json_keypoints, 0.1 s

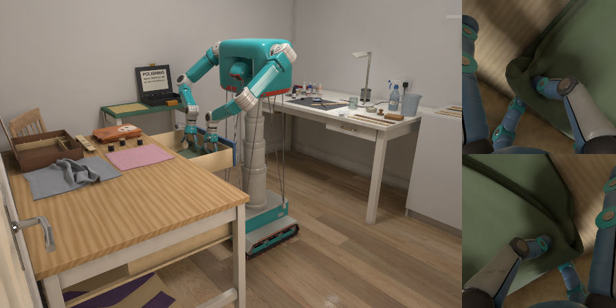R 357 -198 690, 17 0 -99, -98 -6 -17, 4, tips 0 9 118, 83 0 119, 0 26 121, -75 0 122. L 346 6 687, 15 -2 -99, 99 1 15, 2, tips 0 -1 120, 75 0 122, 0 -16 120, -85 0 118. Base. Camera 1364 1566 1383, -56 -75 -35, -79 61 -2
{"right": {"points": [337.2, -197.6, 808.4, 369.1, -197.3, 692.1, 345.8, -198.7, 688.1], "thumb": [0.0, 8.9, 118.2], "index": [83.1, 0.0, 118.8], "middle": [0.0, 25.9, 121.0], "ring": [-75.2, 0.0, 122.0]}, "left": {"points": [327.8, 7.6, 805.8, 357.0, 5.7, 688.9, 335.5, 5.5, 685.6], "thumb": [0.0, -1.3, 119.7], "index": [75.2, 0.0, 122.0], "middle": [0.0, -16.4, 120.0], "ring": [-84.8, 0.0, 117.7]}, "base": [0.0, 0.0, 0.000]}

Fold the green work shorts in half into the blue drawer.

{"right": {"points": [338.4, -198.6, 812.9, 366.8, -198.6, 695.9, 347.1, -199.7, 692.8], "thumb": [0.0, 19.2, 107.6], "index": [85.1, 0.0, 117.1], "middle": [0.0, -0.6, 107.5], "ring": [-77.5, 0.0, 121.1]}, "left": {"points": [328.9, 7.1, 810.3, 355.6, 5.1, 692.8, 335.8, 4.9, 690.1], "thumb": [0.0, -14.6, 108.2], "index": [77.7, 0.0, 121.1], "middle": [0.0, 7.1, 104.9], "ring": [-85.9, 0.0, 116.8]}}
